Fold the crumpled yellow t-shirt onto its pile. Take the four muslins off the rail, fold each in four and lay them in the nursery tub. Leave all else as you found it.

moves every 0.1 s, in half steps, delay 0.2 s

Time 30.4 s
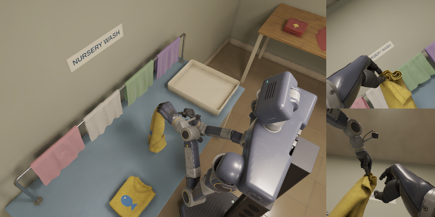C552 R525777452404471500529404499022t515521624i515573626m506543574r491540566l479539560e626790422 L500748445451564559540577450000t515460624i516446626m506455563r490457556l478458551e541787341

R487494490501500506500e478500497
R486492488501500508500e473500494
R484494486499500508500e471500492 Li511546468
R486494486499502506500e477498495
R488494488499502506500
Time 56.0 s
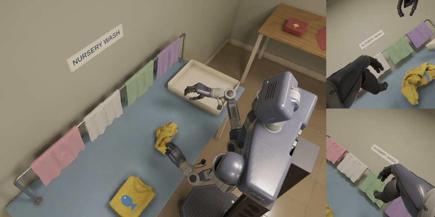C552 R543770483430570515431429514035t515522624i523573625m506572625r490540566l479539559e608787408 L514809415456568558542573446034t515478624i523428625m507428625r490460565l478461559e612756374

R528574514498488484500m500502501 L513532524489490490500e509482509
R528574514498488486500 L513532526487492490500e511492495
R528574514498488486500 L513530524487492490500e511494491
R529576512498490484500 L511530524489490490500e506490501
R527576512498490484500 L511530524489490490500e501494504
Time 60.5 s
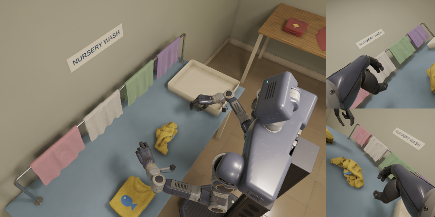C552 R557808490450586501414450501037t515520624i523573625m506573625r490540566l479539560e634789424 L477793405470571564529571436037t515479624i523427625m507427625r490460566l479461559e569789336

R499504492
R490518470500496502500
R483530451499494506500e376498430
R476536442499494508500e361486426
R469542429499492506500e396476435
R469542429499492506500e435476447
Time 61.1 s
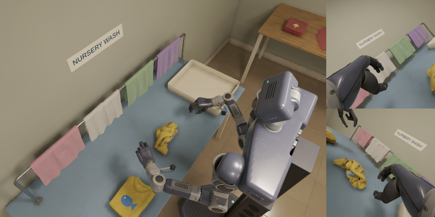C552 R554813484447585499416447499038t515520624i523573625m506573625r490540566l479539560e612788412 L477793405470571564529571436037t515479624i523427625m507427625r490460566l479461559e569789336

R471542431499492508500
R470540437499492508500
R468536441499492506500
R467534445501490506500
R467532449505486507500
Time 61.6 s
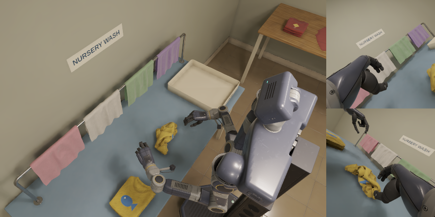C552 R544824465441580495420440493038t515520624i523573625m506573625r490540566l479539560e599782399 L477793405470571564529571436037t515479624i523427625m507427625r490460566l479461559e570789336

R464528453507484507500
R462526454509482505500
R462526456511480506500
R461526460511478506500
R459522464511480506500
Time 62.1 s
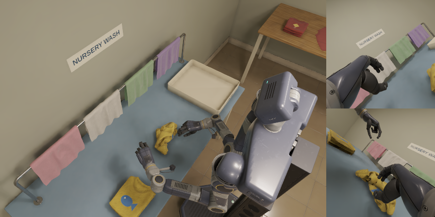C552 R533833451437577491426437478038t515520624i523573625m506573625r490540566l479539560e599781398 L477793405470571564529571436037t515479624i523427625m507427625r490460566l479461559e569789336

R456520468511480506500
R456518470513480506500
R455518474513480508500
R464512481509484505500
R485504492
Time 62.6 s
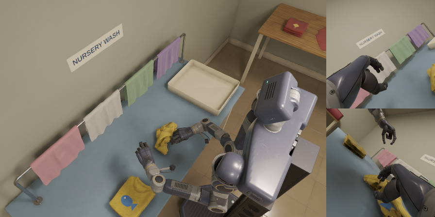C552 R521839442435575487436437456038t515520624i523573625m506573625r490540566l479539560e600784404 L477793405470571564529571436037t515479624i523427625m507427625r490460566l479461559e569789336

hold
hold
hold
hold
hold
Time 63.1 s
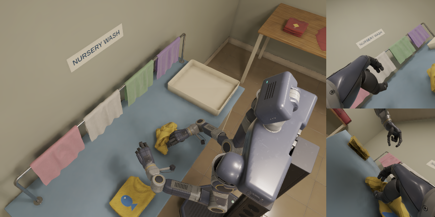C552 R517840440435574486439437451038t515520624i523573625m506573625r490540566l479539560e598783406 L477793405470571564529571436037t515479624i523427625m507427625r490460566l479461559e570789336

R502498500
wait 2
R490500497
R479504493
R475506492
R475506492
R475504492
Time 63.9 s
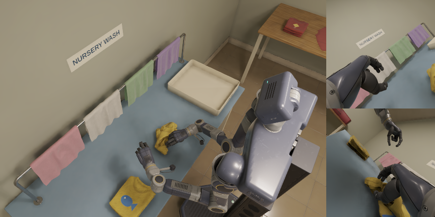C552 R514841439435574486439437452038t515520624i523573625m506573625r490540566l479539560e596783406 L477793405470571564529571436037t515479624i523427625m507427625r490460566l479461559e569789336

R477502493
R486502496
hold
hold
hold
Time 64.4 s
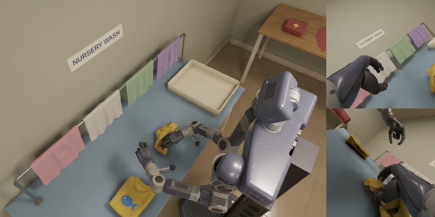C552 R508842438435574486439437452038t515520624i523573625m506573625r490540566l479539560e592782408 L476793405470571564529571436037t515479624i523427625m507427625r490460566l479461559e570789336

hold
Rt500501500m500499500
Rt500505500i500495500m500495500
Rm500495500
Rt500504500i500495500m500495500
Rt500503500i500495500m500495500
Rt500503500i500495500m500495500
Rt499503500i500495500m500494500
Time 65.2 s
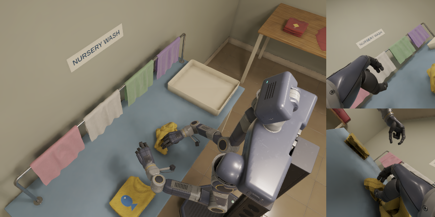C552 R508842438435574486439437452027t516525624i523567625m506567625r490540566l479539560e593782408 L477793405470571564529571436037t515479624i523427625m507427625r490460566l479461559e570789336

Rt499503500i500495500m500494500
Rt500504500i500495500m500494500
Rt500504500i500495500m500494500
Rt500504500i500495500m500494500
Rt500504500i500495500m500494499
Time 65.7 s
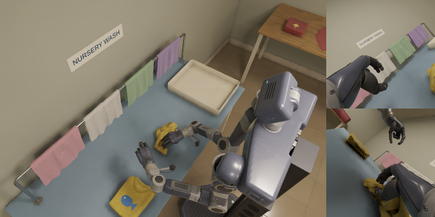C552 R508842438435574486439437452013t515530624i524559625m506558626r490540566l479539560e593782408 L477793405470571564529571436037t515479624i523427625m507427625r490460566l479461559e570789336

Rt500504500i500495500m500494499
Rt500504500i500494500m500494500
Rt500505500i500494499m500495500
Rt500506500i500494498
Rt500508500
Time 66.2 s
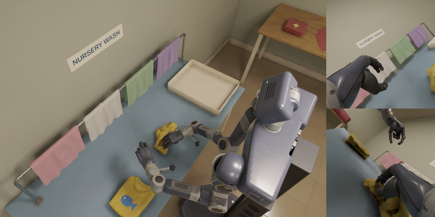C552 R508842438435574486439437452002t515534625i524552626m507550626r490540566l479539560e593782408 L477793405470571564529571436037t515479624i523427625m507427625r490460566l479461559e570789336

Rt501509497i499497499m499494497r500500499l500500499
Rt501516495i497493498m498491496r500500497l501500497
Rt502522491i496490496m498488493
Rt502521492r500500497l501501497
Rr500500497l501500497
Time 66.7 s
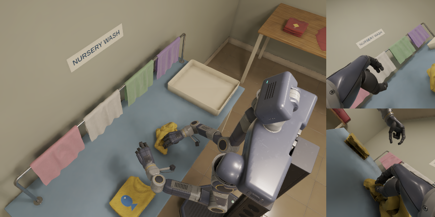C552 R508842438435574486439437452000t515536625i524548625m506549627r490540564l479539558e593782408 L477793405470571564529571436037t515479624i523427625m507427625r490460566l479461559e570789336

Rr500500497l500500498
Rr500500497l500500498
Rr500500497l500500498
Rl500501498
R504482503496506501500r500501498l500501498 L506504497502502500500
